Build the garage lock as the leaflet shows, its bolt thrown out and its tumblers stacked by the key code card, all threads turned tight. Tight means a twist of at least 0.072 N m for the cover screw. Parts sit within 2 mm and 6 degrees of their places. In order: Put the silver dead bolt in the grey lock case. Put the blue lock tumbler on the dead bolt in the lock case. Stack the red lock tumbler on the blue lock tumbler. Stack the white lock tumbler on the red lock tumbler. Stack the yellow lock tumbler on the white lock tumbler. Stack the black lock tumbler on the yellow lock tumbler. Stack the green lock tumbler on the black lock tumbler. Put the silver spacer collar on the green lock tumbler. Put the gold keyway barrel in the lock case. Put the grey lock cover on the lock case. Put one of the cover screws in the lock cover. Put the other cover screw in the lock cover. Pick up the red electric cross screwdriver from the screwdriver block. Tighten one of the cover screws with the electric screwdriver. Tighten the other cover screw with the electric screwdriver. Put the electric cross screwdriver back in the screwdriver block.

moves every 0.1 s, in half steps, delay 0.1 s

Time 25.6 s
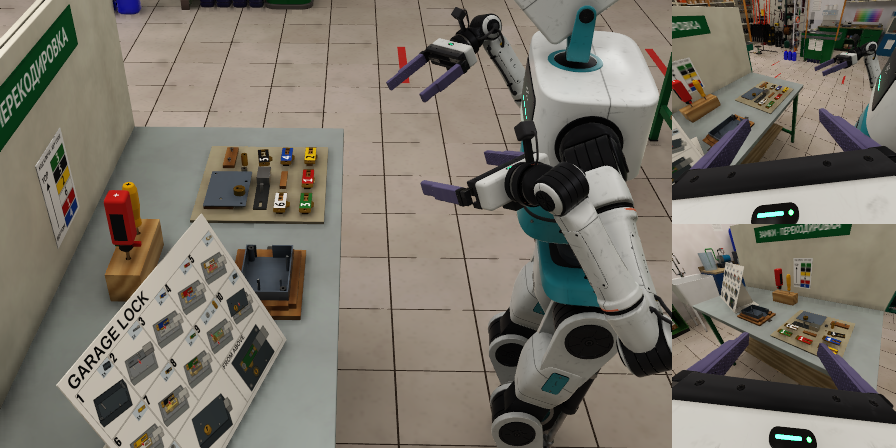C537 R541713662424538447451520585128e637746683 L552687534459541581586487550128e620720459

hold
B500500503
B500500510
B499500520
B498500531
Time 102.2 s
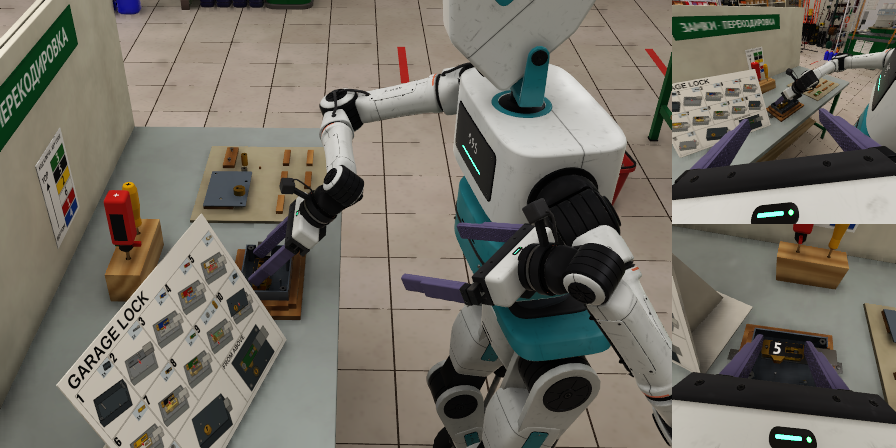C537 R458754549434575502504500600077e503705622 L535687475437541566567487573128e622720424

R500510500
R500510500
R500510500
R500510498
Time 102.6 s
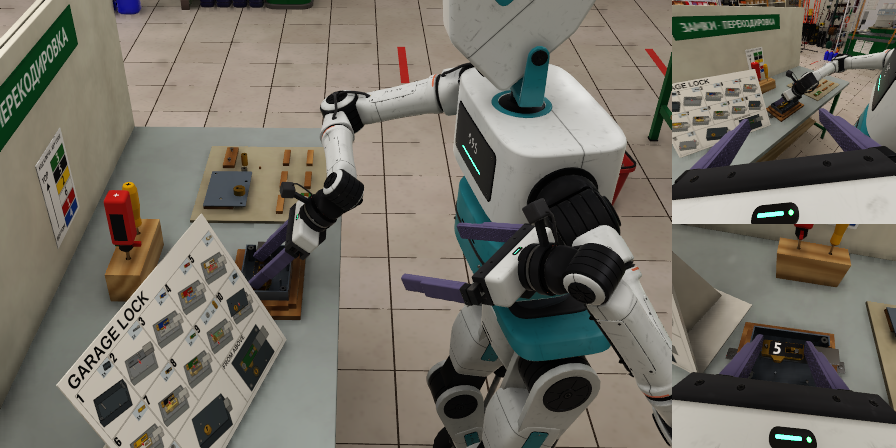C537 R458757549434575502504500600077e504706622 L535687475437541566567487573128e622720424

R500508500
R500504500
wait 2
R500502500500500500510
R500502500500500500506
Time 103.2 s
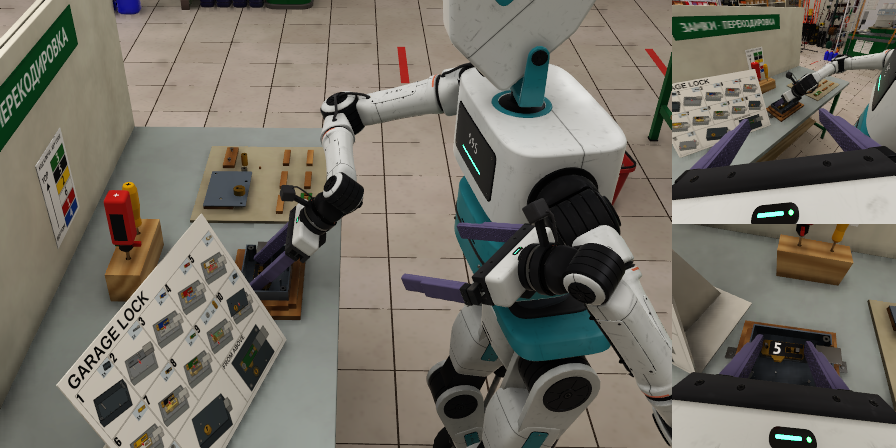C537 R458758549434575502504500600077e504706622 L535687475437541566567487573128e622720424

hold
R500500500
hold
hold
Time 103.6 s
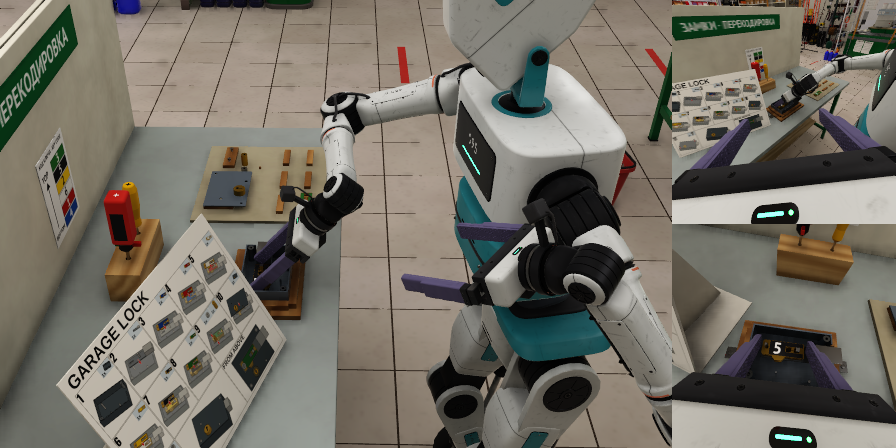C537 R458758549434575502504500600083e504706622 L535687475437541566567487573128e622720424

hold
hold
R500490500
R500478500
R502462504
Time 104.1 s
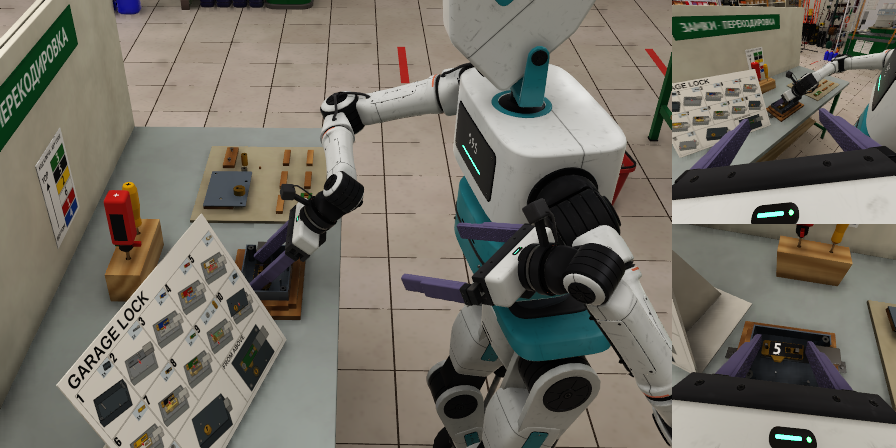C537 R458755549434575502504500600083e504705622 L535687475437541566567487573128e622720424

R503450510500500498508
R508450530
R513460553
R520478575500500498500
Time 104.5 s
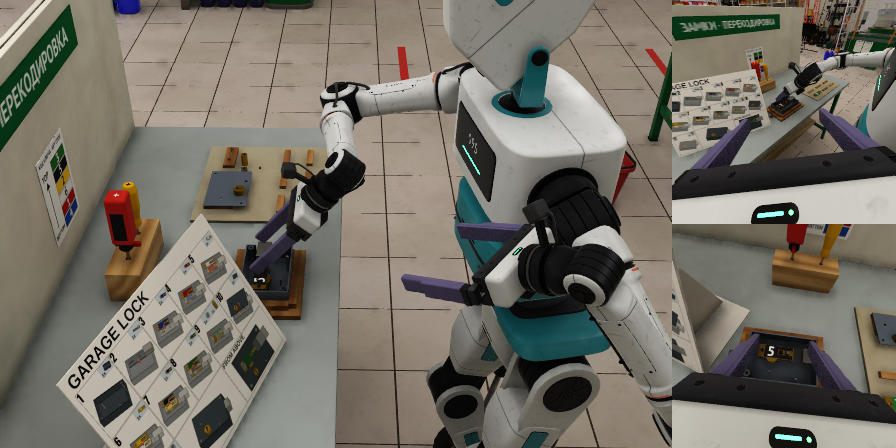C537 R460745557435576502504501600091e504701629 L535687475437541566567487573128e622720424

R525496591
R529508600502500496500e549484597
R529510602e559478597
R531512600500500496500
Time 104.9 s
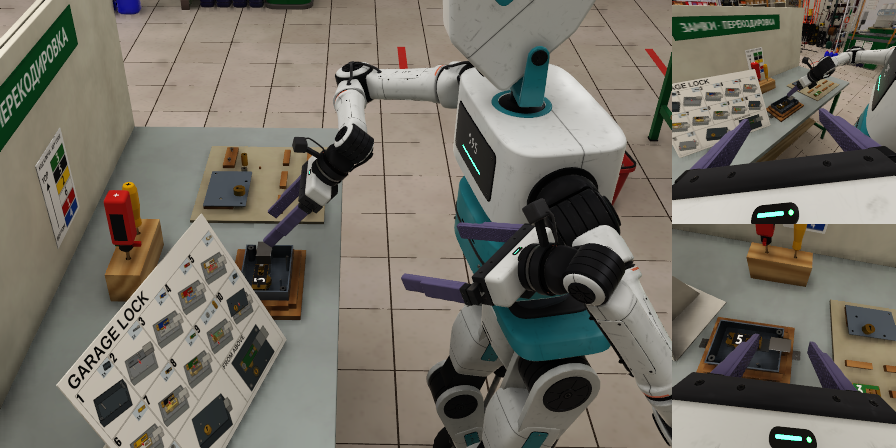C537 R466746576436577502503500600091e515697650 L535687475437541566567487573128e622720424

R531512600500500496500
R529510602500502496500
R529512602500502496500
R529512600500500496500
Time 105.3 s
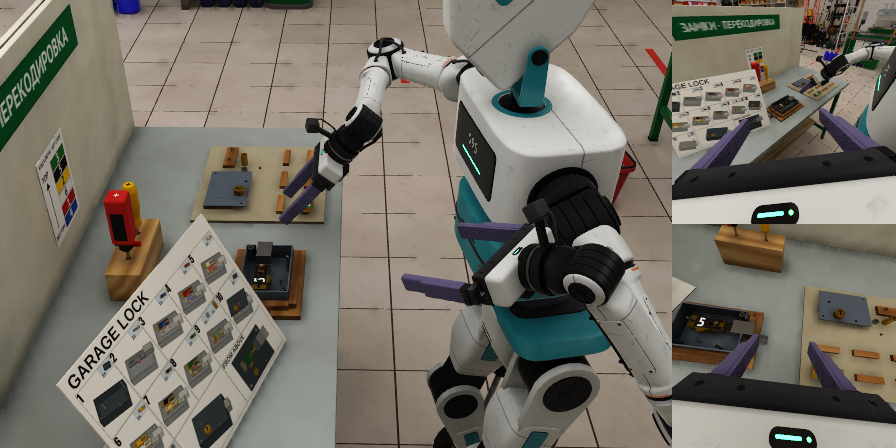C537 R473748599438578502504500600091e537691669 L535687475437541566567487573128e622720424

R527514595500500496500
R524518583
R521522569502500498500
R514518547
